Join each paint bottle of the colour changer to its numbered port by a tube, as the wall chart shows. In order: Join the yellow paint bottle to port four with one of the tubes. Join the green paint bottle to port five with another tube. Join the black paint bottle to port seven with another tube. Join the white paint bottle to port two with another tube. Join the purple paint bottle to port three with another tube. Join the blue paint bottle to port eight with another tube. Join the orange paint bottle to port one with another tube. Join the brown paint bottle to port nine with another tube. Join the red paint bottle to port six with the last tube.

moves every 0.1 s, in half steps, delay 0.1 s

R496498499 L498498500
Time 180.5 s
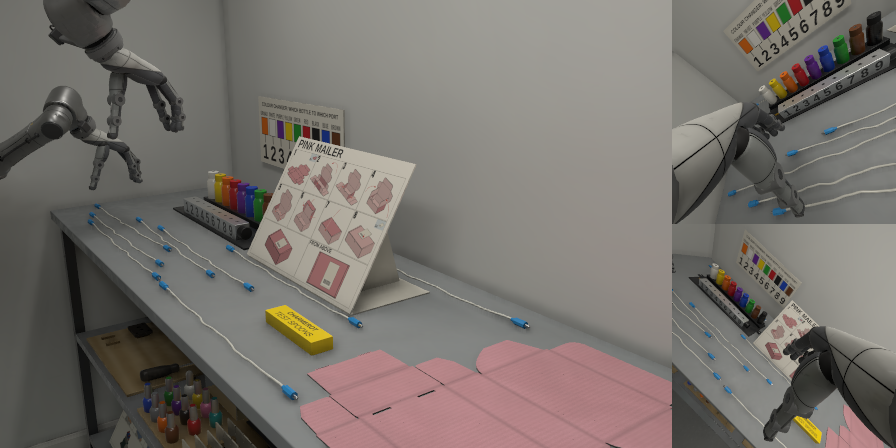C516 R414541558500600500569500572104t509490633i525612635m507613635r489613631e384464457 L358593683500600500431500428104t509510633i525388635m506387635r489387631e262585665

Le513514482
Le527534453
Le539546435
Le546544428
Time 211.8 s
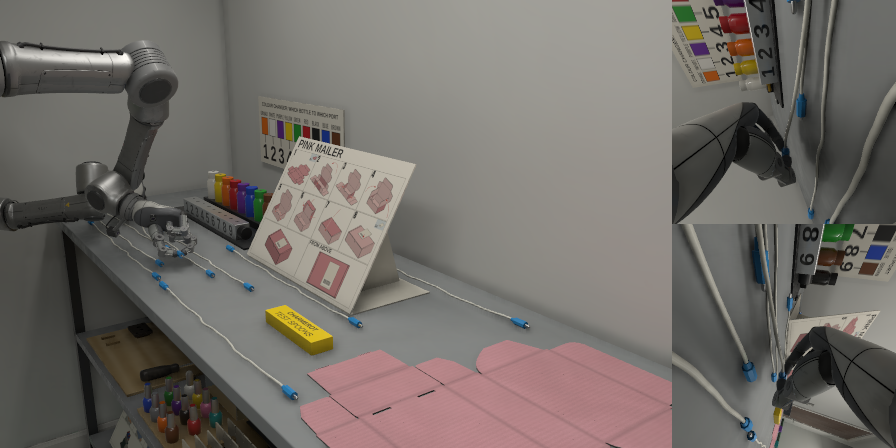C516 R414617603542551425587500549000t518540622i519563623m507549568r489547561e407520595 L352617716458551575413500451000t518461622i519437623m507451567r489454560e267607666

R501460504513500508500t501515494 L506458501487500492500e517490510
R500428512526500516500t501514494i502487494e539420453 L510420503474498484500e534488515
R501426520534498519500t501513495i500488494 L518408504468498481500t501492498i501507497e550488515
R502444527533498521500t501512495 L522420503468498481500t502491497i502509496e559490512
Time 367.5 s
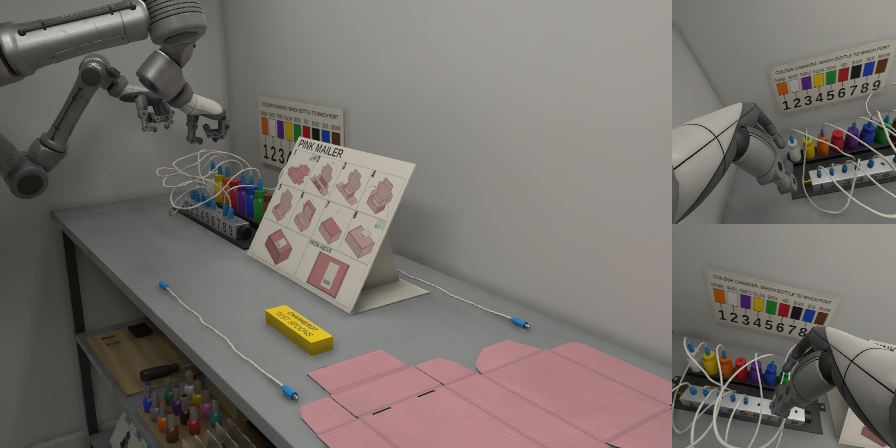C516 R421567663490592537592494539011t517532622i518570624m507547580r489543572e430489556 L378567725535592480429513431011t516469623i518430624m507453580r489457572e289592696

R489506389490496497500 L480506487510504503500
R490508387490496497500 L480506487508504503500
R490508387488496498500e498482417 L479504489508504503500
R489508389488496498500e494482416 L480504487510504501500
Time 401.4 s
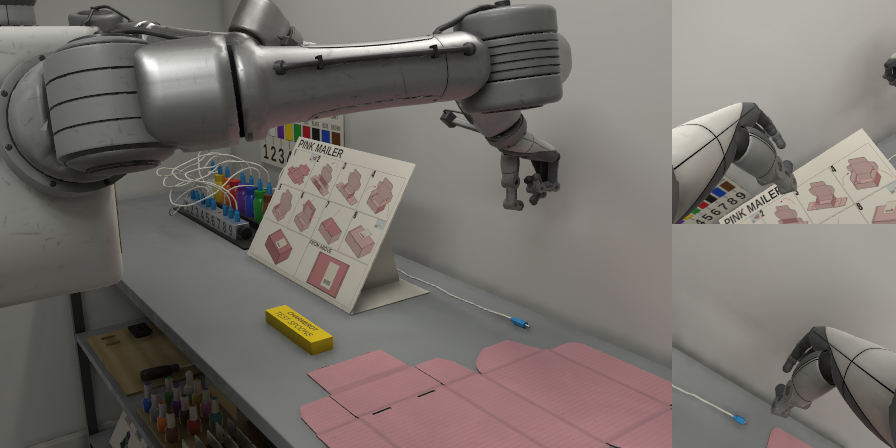C516 R582579529509599506583490555011t517532622i518570623m507547580r489543571e544512427 L508535580530594515420533450011t517468622i518430624m507453580r489457571e390503593

R496608497 L537492465504496501500e565498495
R496608497 L540492463e564496493
R498608498 L540492463502498500500e566506491
R496602497 L535492465502496500500e562506491
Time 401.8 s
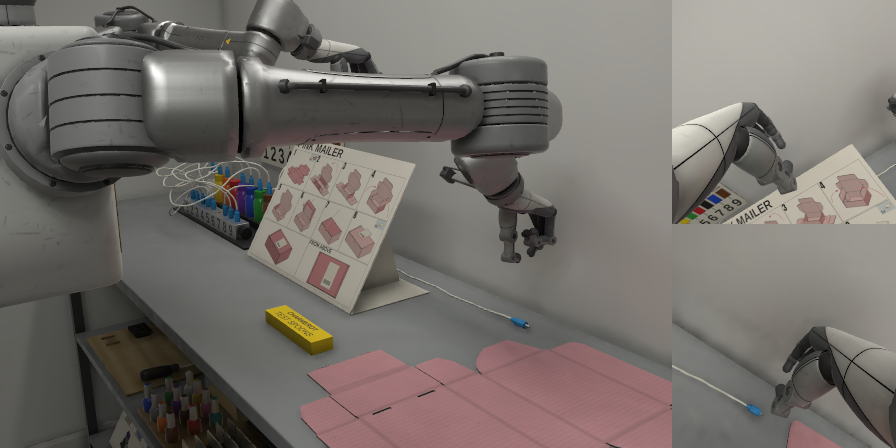C516 R582602529508600506583490555011t517532622i518570623m507547580r489543571e542525431 L516534573529594518421534449011t517468622i518430624m507453580r489457571e403503591

R496564497 L521496477
hold
hold
hold
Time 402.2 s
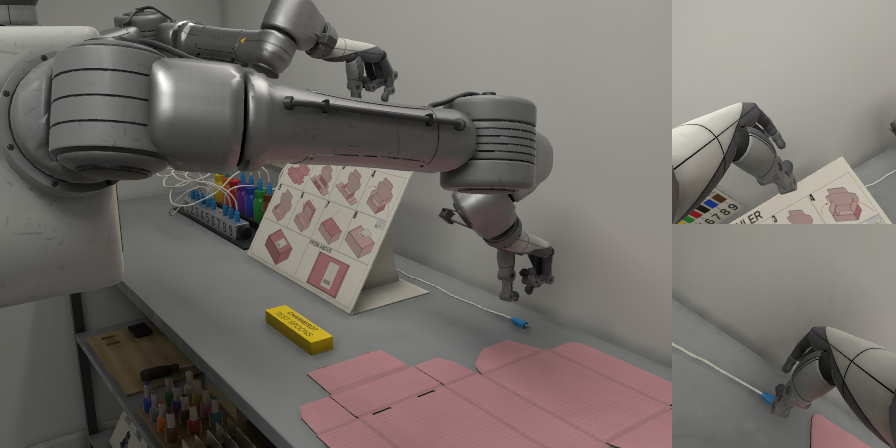C516 R582614529508600506583490555011t517532622i518570623m507547580r489543571e541530433 L520533569528594519422534448011t517468622i518430624m507453580r489457571e407503590

hold
L500498498
R502500498 L502498498
R502500500 L502500500
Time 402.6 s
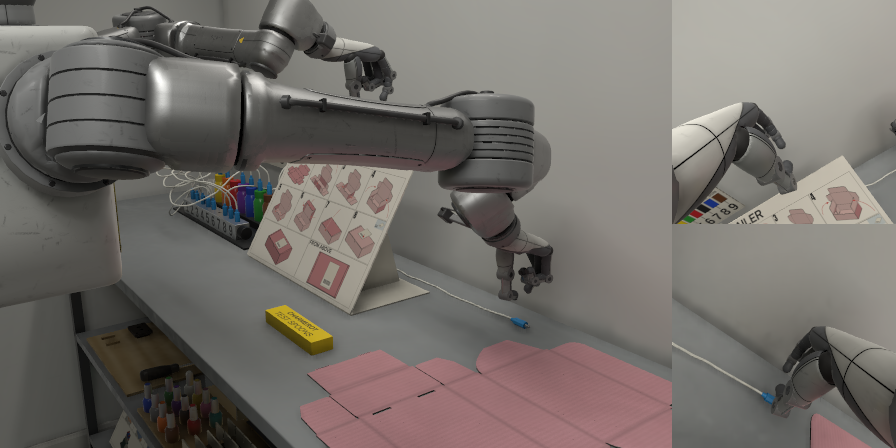C516 R582613529508599506583490555011t517532622i518570623m507547580r489543571e541530433 L520533570529594519422534448011t517468622i518430624m507453580r489457571e407503590

hold
hold
hold
hold
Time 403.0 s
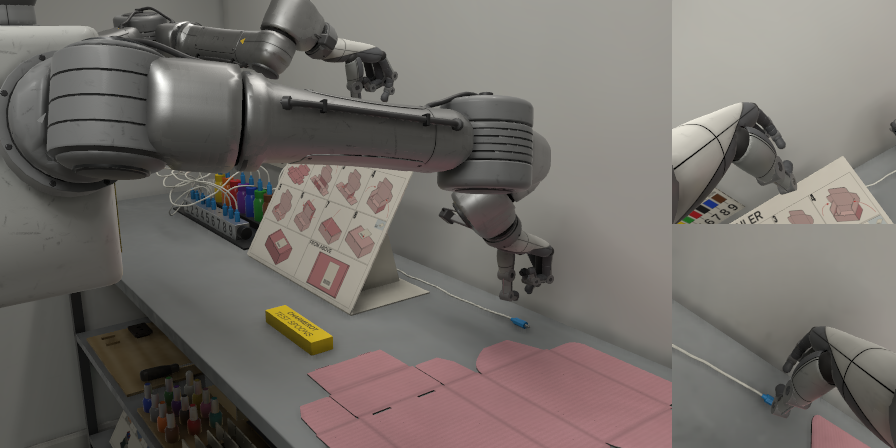C516 R582613529508599506583490555011t517532622i518570623m507547580r489543571e541530433 L520534570529594519422534448011t517468622i518430624m507453580r489457571e407503590

R497520490
R494542483
R495550481
R496540485
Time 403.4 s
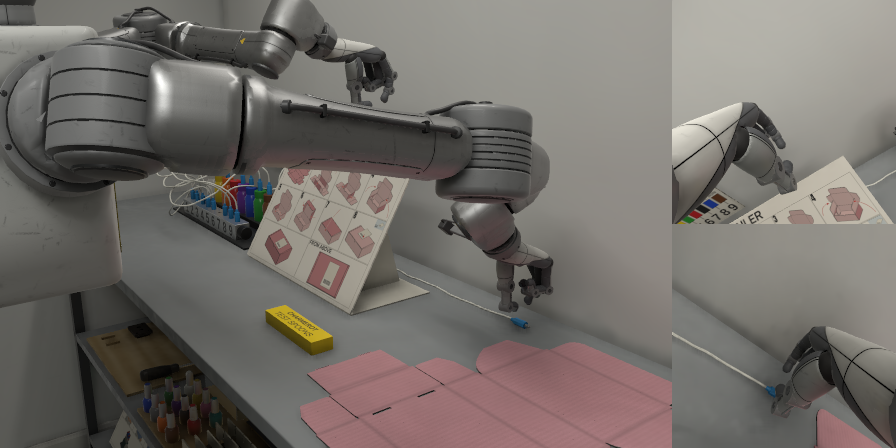C516 R582620527508599506583490555011t517532622i518570623m507547580r489543571e540534433 L520534570529594519422534448011t517468622i518430624m507453580r489457571e407503590

R497532492
R497522495
R496512497
Ri500500501
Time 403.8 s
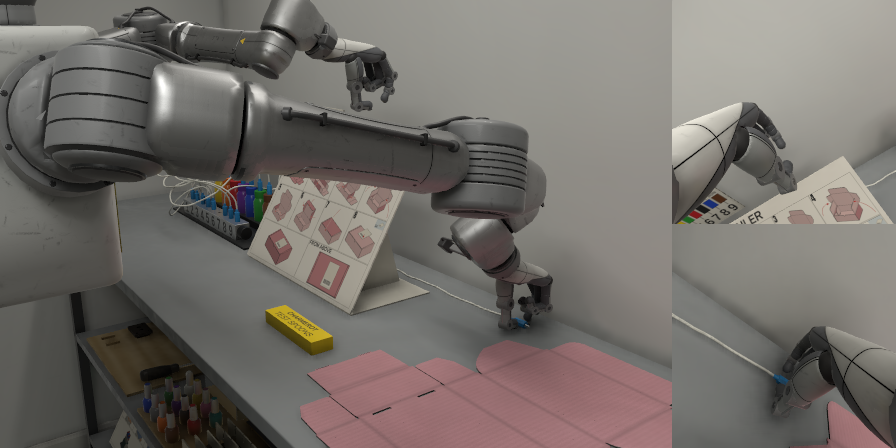C516 R582626526508599506583490555010t517533621i518570623m507547580r489543571e540537433 L520534570529594519422534448011t517468622i518430624m507453580r489457571e407503590

Rt500499501
R498502498
Rt500500501i500498500
Rt500503501i500495500
Ri501494500
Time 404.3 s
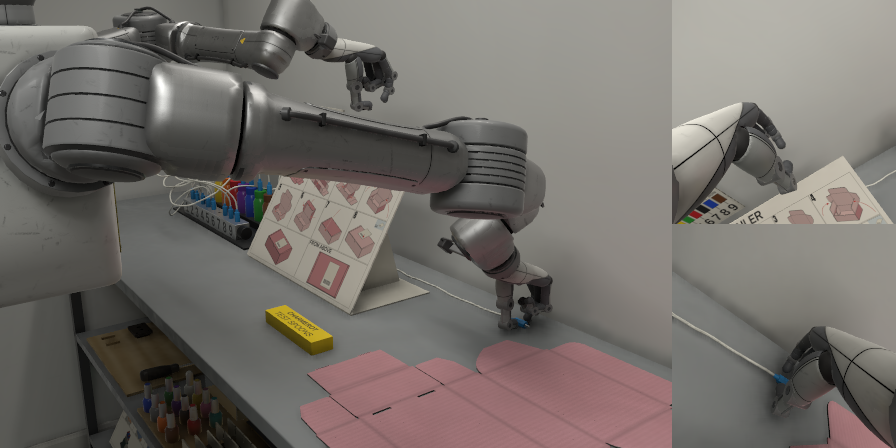C516 R581626526508599506583490555009t517533621i518569624m507547580r489543571e540537433 L520534570529594519422534448011t517468622i518430624m507453580r489457571e407503590

Rt501503501i501494500
Rt501503501i501494500
Rt500504501i500494500
Rt500499500i500499499
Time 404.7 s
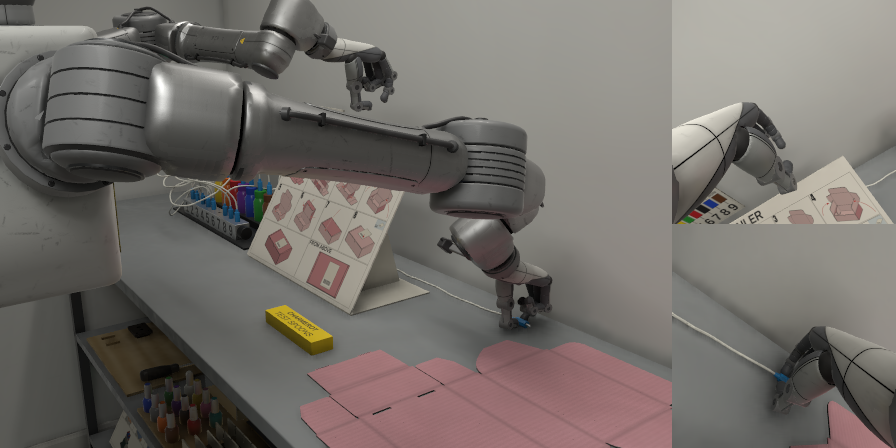C516 R581625526508599506583490555002t517536622i519563624m507547580r489543571e539537433 L520534570529594519422534448011t517468622i518430624m507453580r489457571e407503590

Rt500503499i501496498m500500499r500500499
Rt500507498i501492496m500500497r500500497
Rt501509497i502490495m500500496
Rt501509498r500500497
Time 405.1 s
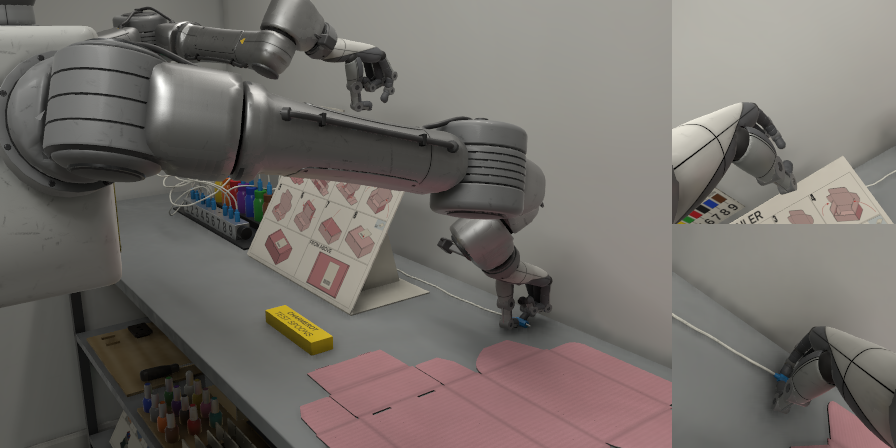C516 R581626526508599506583490555001t517537622i519561624m507547578r489543570e539537433 L520534570529594519422534448011t517468622i518430624m507453580r489457571e407503590

Rt501509498m500500497r500500497
Rt500509498m500500497r500500497
R498494498t501509498m500500497r500500497
R501486496t501509497m500500497r500501497 L503498496
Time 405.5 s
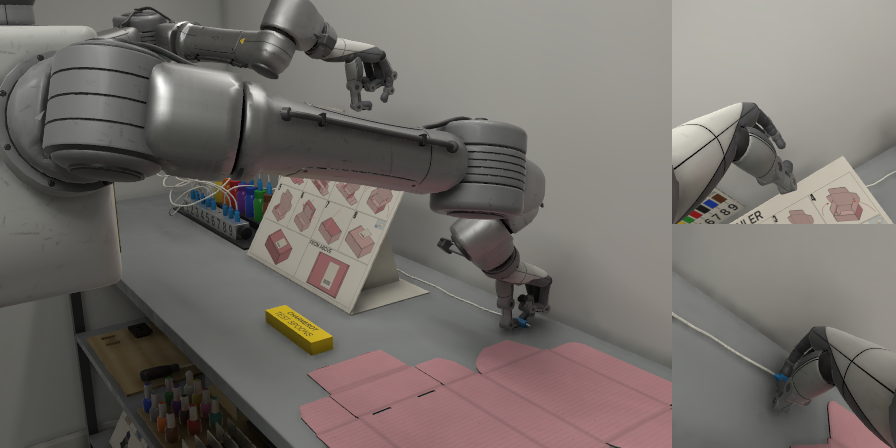C516 R581626526508599506583490555000t518538622i520561623m507547574r489543566e540537433 L520534570529594519422534448011t517468622i518430624m507453580r489457571e407503590

R501474494 L522502489497500504500
R503466490t501509497m500500497r500501497 L543508480495500507500
R515460478 L560514474494500511500
R528456461t501509497m500501497r500501498 L569518471494500511500
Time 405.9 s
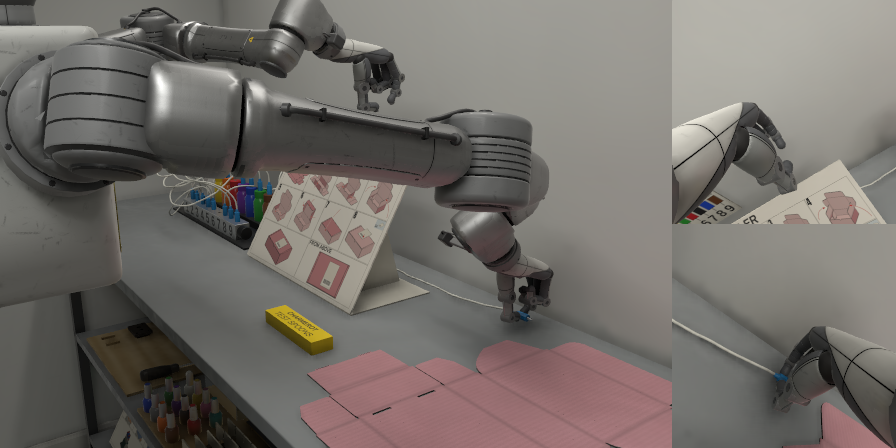C516 R582621525509599506583490555000t518538622i520561623m507547570r489545562e542533430 L526535568525595516421530447011t517468622i518430624m507453580r489457571e417504588

R537450449 L575522468492500511500
R540448443 L577524466492500511500
R545444438t501509497i501492496r500501499 L579526467492500513500e593504453
R548442434 L581532467492500513500e590506448
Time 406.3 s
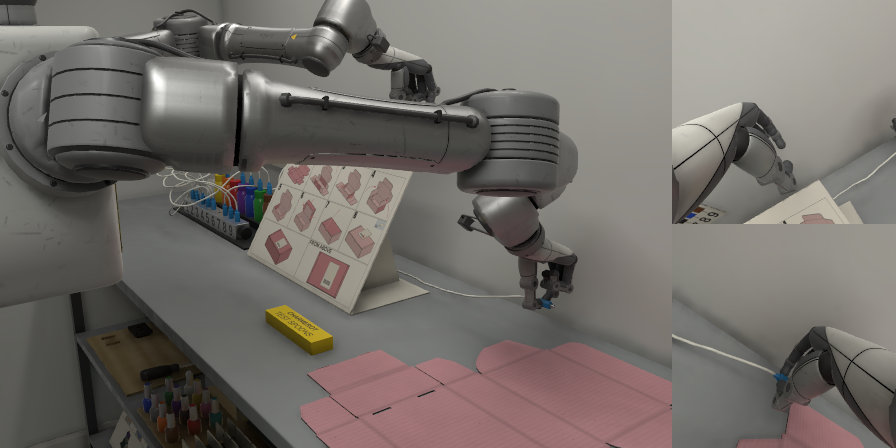C516 R591611515509599506583489555001t518538622i520561623m507548568r489546561e546525418 L542541562515598511418519446011t517468622i518430624m507453580r489457571e435505580

R550440432 L581538469490500511500
R550442432 L577548470492500511500
R550440434 L566560475493500509500
R549440436 L556574478495500507500
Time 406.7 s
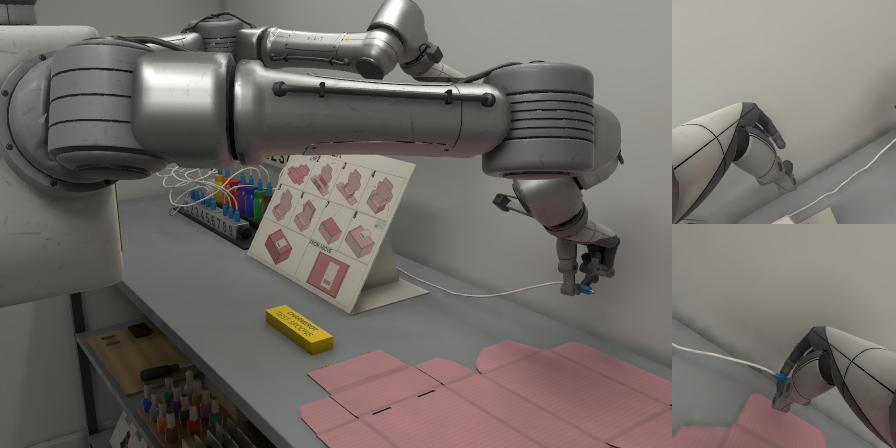C516 R602598501509599506583489555001t518538622i519561623m507548568r489546560e548518405 L559550555505600504417506445011t517468622i518430624m507453580r489457571e451509568

R545442440 L543586484495500505500
R540444445 L532594486497500504500e538548459
R535450450 L519600493498500502500
R530454456 L510600497
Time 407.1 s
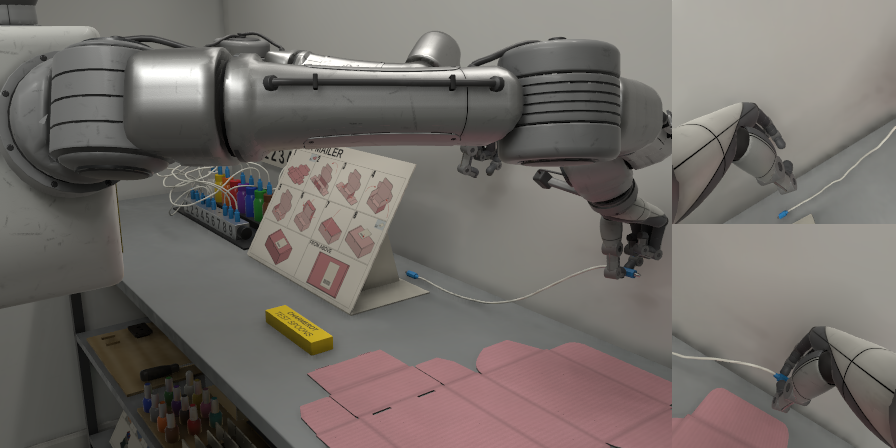C516 R612587488509599506583490555001t518538622i519561623m507548568r489546560e548514395 L568569551499600501417500445011t517468622i518430624m507453580r489457571e460518560

R528456461 L502600500
R525458465 L498602500
R525460465 L496604499e503564478
R525460465 L494604501e503560476
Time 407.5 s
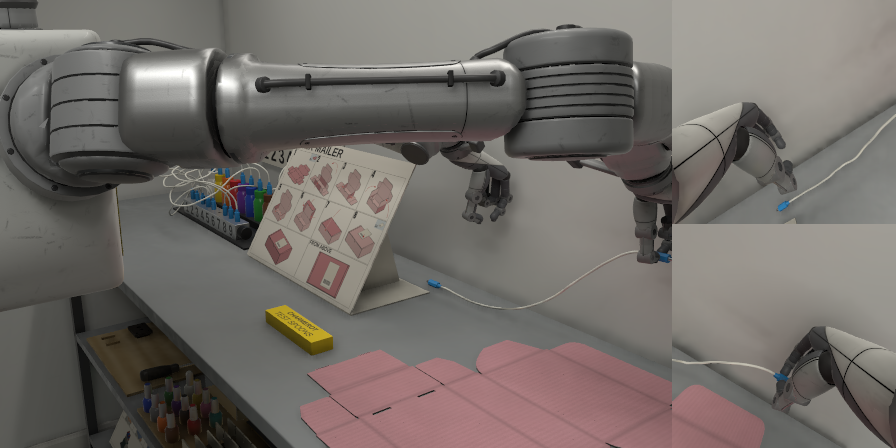C516 R618579481508599506583490555001t518538622i519561623m507548568r489546560e547512391 L570588551499600500417499445011t517468622i518430624m507453580r489457571e460528558

R525460463 L496602501e506562471
R523464467 L496598499e507562467
R513474480 L496560501
L494520501
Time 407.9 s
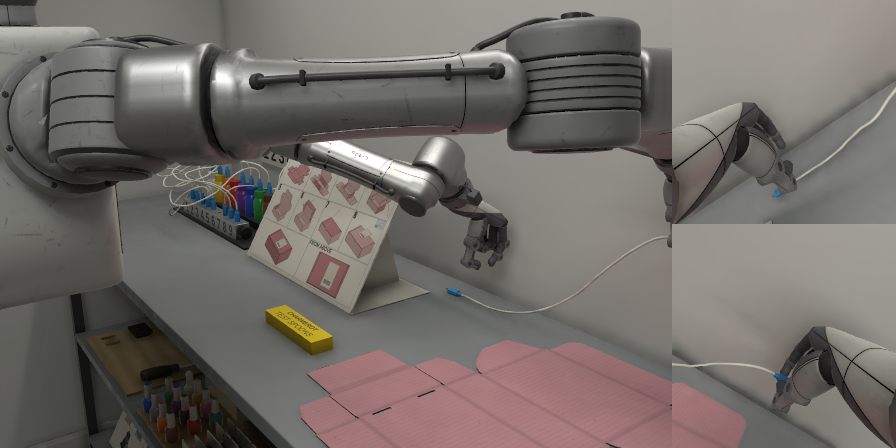C516 R624571473508599506583490555001t518538622i519561623m507548568r489546560e547510387 L570611551499600500417499445011t517468622i518430624m507453580r489457571e461542553

R496496499
hold
hold
L498498500
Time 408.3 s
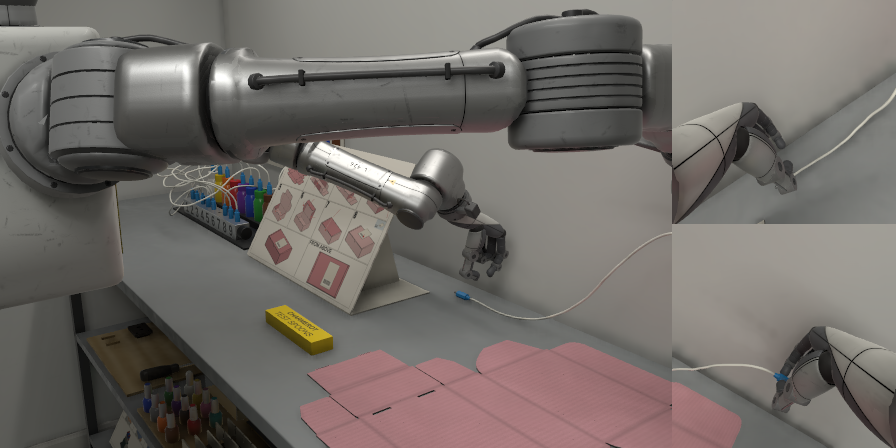C516 R625570472508599506583490555001t518538622i519561623m507548568r489546560e547510387 L569612551500600500417500445011t517468622i518430624m507453580r489457571e461542553

R494498501
hold
R494496503
hold
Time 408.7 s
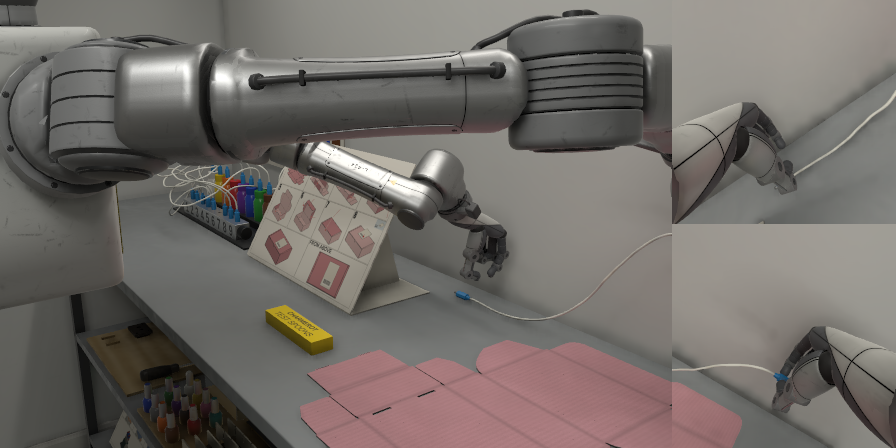C516 R624571472508599506583490555001t518538622i519561623m507548568r489546560e547510386 L569612551500600500417500445011t517468622i518430624m507453580r489457571e461542553

hold
hold
L472502530500496500500
L450508556500494500500
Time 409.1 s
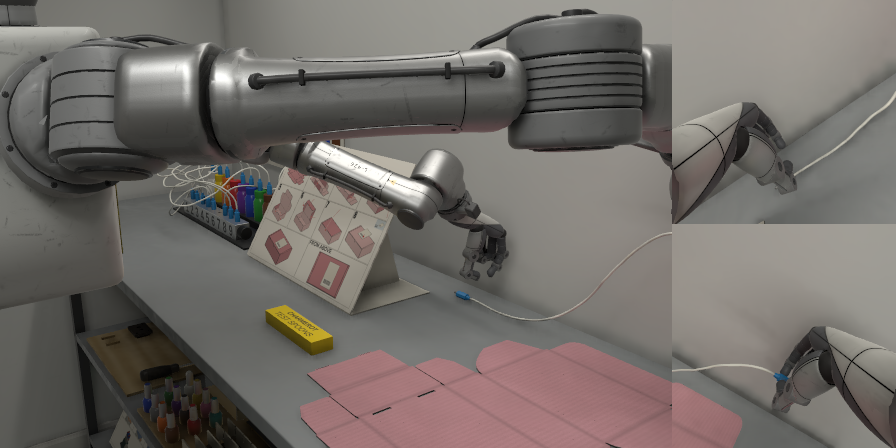C516 R624571473508599506583490555001t518538622i519561623m507548568r489546560e547510387 L569612551500600500417500445011t517468622i518430624m507453580r489457571e459542555

L457506546
L481502518498498500500
hold
hold
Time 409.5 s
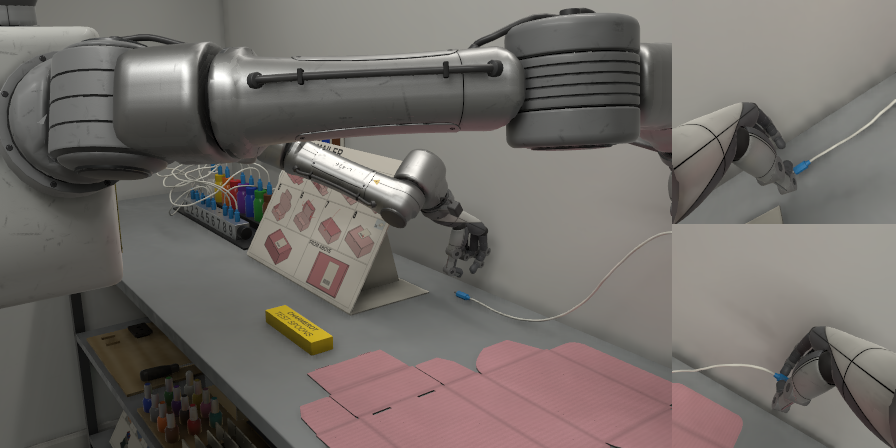C516 R624570473508599506583490555001t518538622i519561623m507548568r489546560e547510387 L563614559500600500419500442011t517468622i518430624m507453580r489457571e455543560

hold
hold
L494498503
L492498503
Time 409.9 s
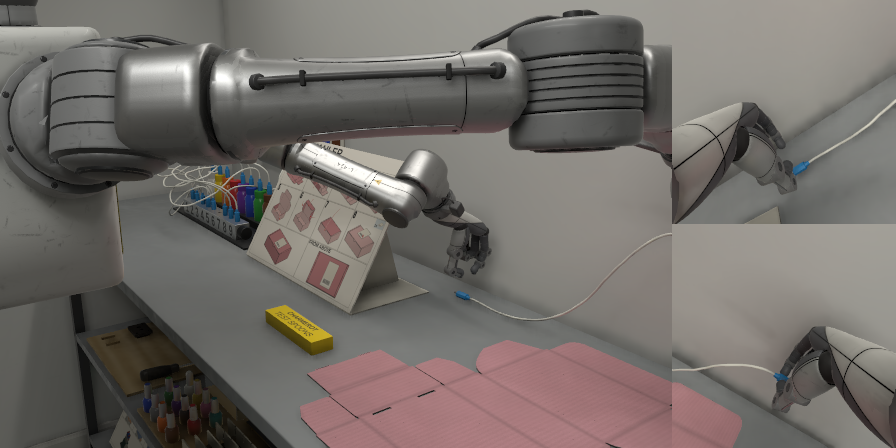C516 R624571473508599506583490555001t518538622i519561623m507548568r489546560e547510387 L563614559500600500419500442011t517468622i518430624m507453580r489457571e455543560

hold
hold
L496498501
hold
hold
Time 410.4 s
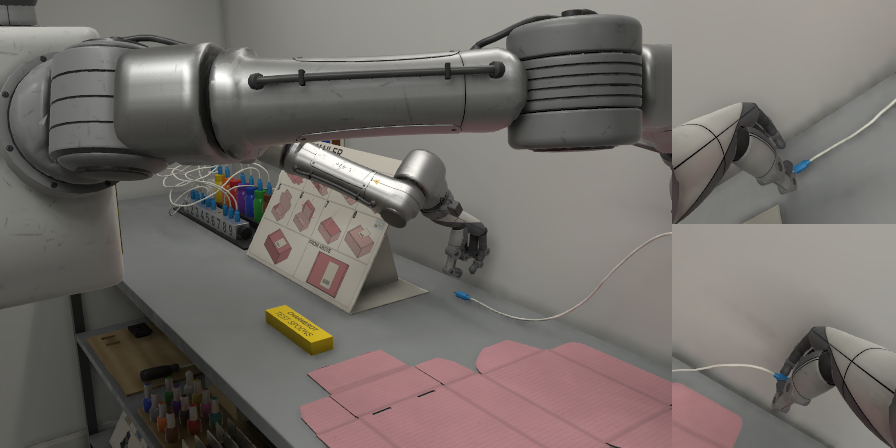C516 R624571473508599506583490555001t518538622i519561623m507548568r489546560e547510387 L562614559500600500419500442011t517468622i518430624m507453580r489457571e454543560

hold
L495520495500498500500
L495540493
Rt501510497i501493497 L495548491500498500500e512526473
L497540494
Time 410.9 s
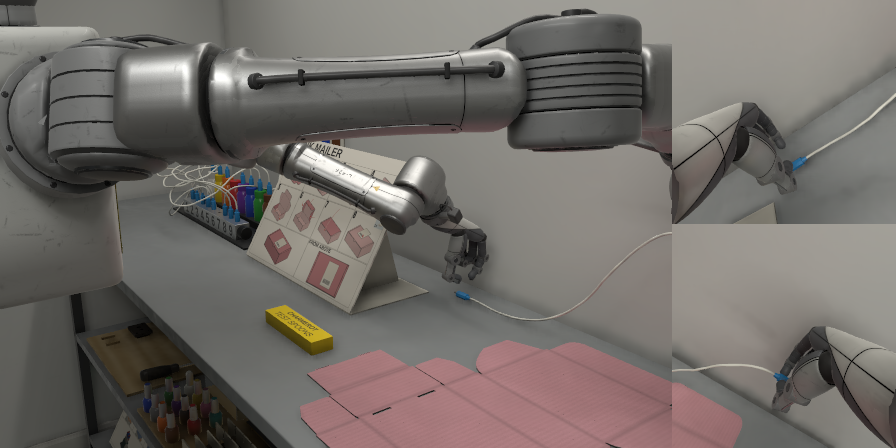C516 R624570473508599506583490555001t518538622i519561623m507548568r489546560e547510387 L562618559500600500419500441011t517468622i518430624m507453580r489457571e455546559

L497530495
L494522499
L494512501
hold
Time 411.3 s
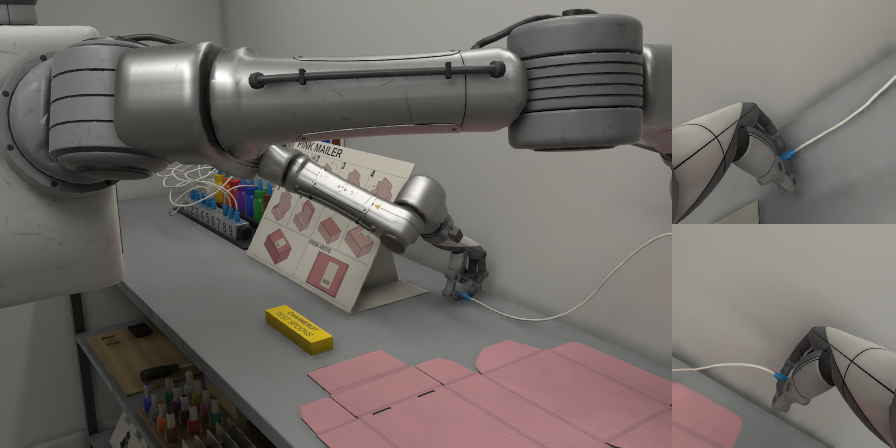C516 R624571473508599506583490555000t518538622i519562624m507548568r489546560e547510387 L562625558500600500419500441010t517468622i518430624m507453580r489457571e455550556

hold
L496504499
Rt501508497 Lt500499500i500501500
Rt500508497 Lt501495500i501504500
Rt500507497i501493497
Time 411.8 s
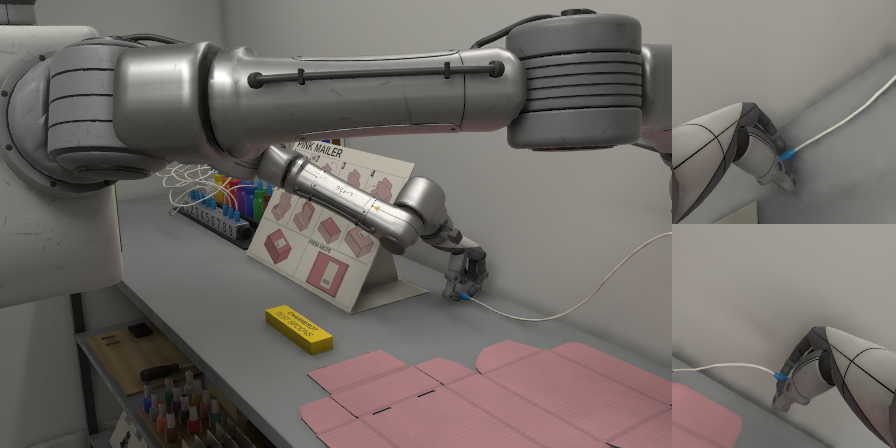C516 R624571473508599506583490555001t518538622i519562624m507548568r489546560e547510387 L562626558500600500419500441010t517468622i518431623m507453580r489457571e455550556

R496496499t500507497 Lt501495500i500504501
Rt500506498 Lt501496500i500503501
Rt500506498i501494497 Lt501496500i500503501
Rt500506498 Lt500499500i500499500
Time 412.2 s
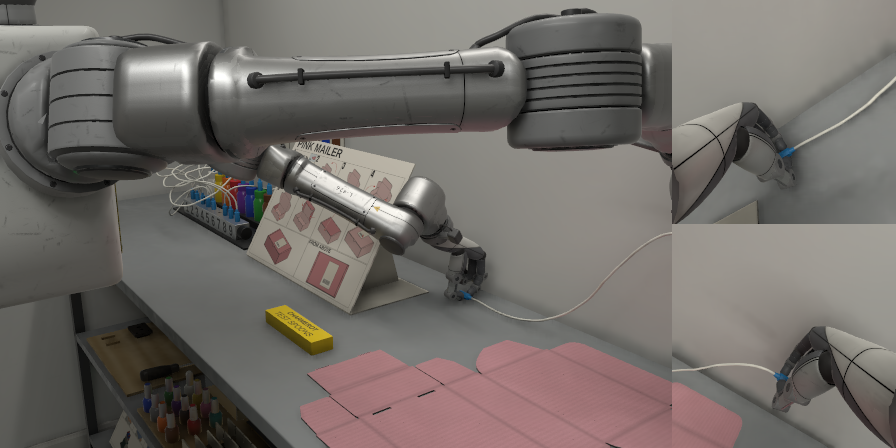C516 R624570473508599506583490555001t518538621i519562624m507548568r489546560e547510387 L562625558500600500419500441002t518462622i519436623m507453580r489457571e455550556

Rt500506498 Lt500498499i500502499m500500499r500500499
Lt500495498i500505498m500500496r500500497
Lt500494498i501506498
Lt500495498m500500496r500500497
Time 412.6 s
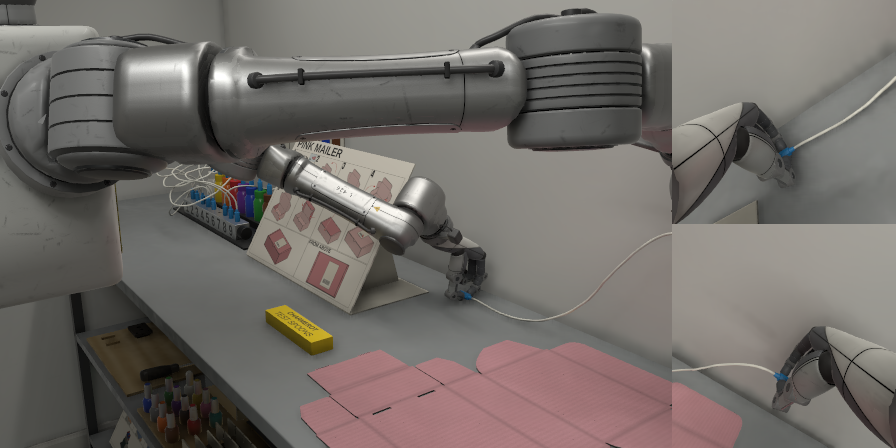C516 R624570473508599506583490555001t518538621i519562624m507548568r489546560e547510387 L562626558500600500419500441001t518461622i519436622m507453579r489457570e455550556

Lt500495499m500500497r500500497
Lt500495499m500500497r500500497
R496490501 L494494497t500495499m500500497r500500497
R496480501t500506498 L496480497t500495499m500500497r500499497
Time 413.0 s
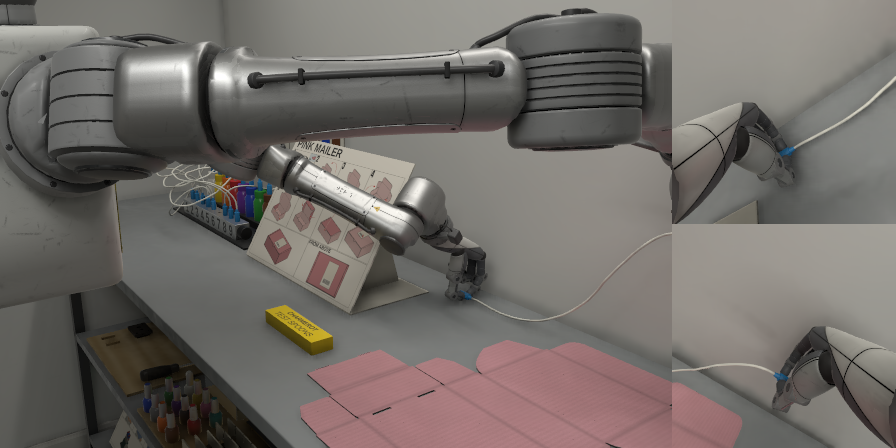C516 R624570473508599506583490555001t518538621i519562624m507548568r489546560e547510387 L562626558500600500419500441000t518461622i519437622m507453574r489457566e455550556

R496470499t500506498 L496448499
R496464499t500506498 L496418501t500494498i501506498m500500497r500499497
R494462499t500506498 L496404501e503444523
R494464501 L496402499e505440519
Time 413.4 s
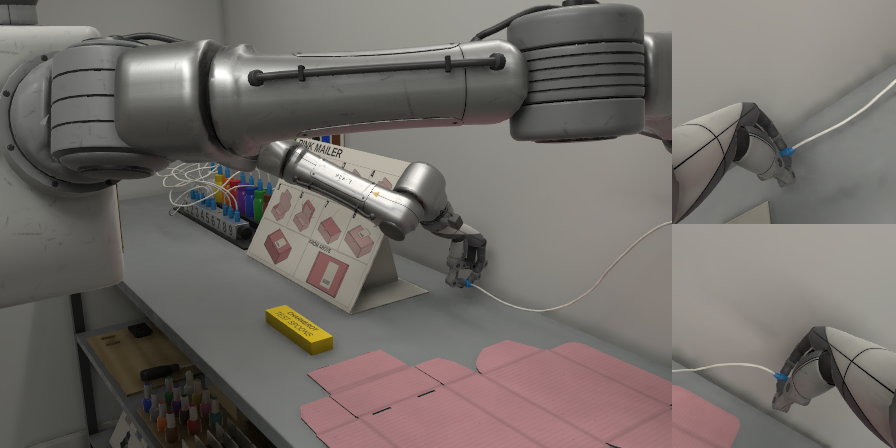C516 R624565473508599506583490555001t518538621i519562624m507548568r489546560e547507386 L562614558500600500419500441000t518461622i519437623m507453570r489455562e454542561

R496464501 L498402500t500494498m500499498r500499499
R498462500 L498402500
R496462499 L498402500
R496462499 L496402499e505442507
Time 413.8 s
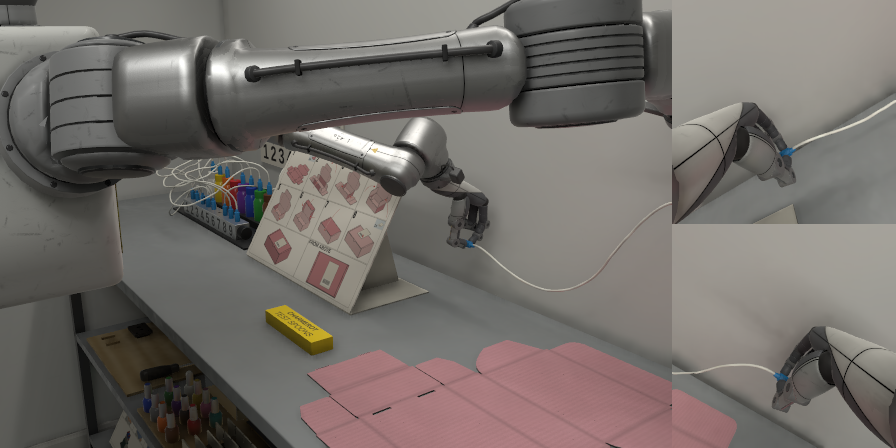C516 R624557473508599506583490555001t518538621i519562624m507548568r489546560e546504386 L562594558500600500419500441000t518461622i519437623m507452568r489454561e454531565

R494462501 L496400501
R494462501 L494402501
R492464501 L492402503
R488462502t500506498 L487402504
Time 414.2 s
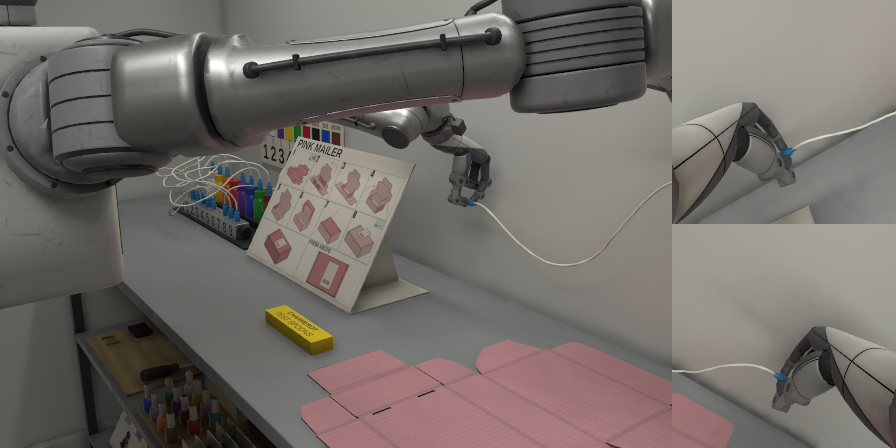C516 R624551473508599506583490555001t518538621i519562624m507548568r489546560e546502386 L562576558500600500419500441000t518461622i519437623m507452568r489454561e453521567

R479464503t500506498 L479402509e491446509
R471464504t500506498 L468404510e482444514
R461464507t500506498 L457408516e471448520
R451468507t500506498 L446414523
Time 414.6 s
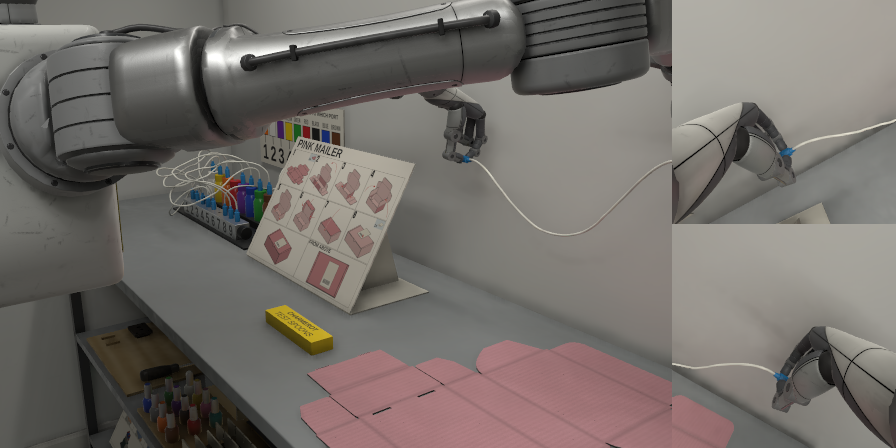C516 R621544473508599506583490555001t518538621i519562624m507548568r489546560e545497385 L558556559500600500419500441000t518461622i519437623m507452568r489454561e450510570

R438472511t500506498 L431426529500502502500
R428478512t499506498 L418440535
R415486514t499506498 L406458539
R409490516t499506498 L399474544500502500500
